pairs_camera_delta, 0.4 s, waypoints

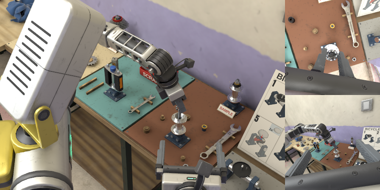R 104 115 841, 9 -60 80, 100 3 -9, 110. L 124 34 1277, 35 62 70, 30 63 -71, 27. Base. Camera 1035, -1 -75 -66

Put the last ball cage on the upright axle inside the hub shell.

R: position x=+0 y=+0 z=+0 | L: position x=+1 y=+4 z=+4 rotation rx=-0.1 ry=+0.0 rz=-0.1 grip=-4
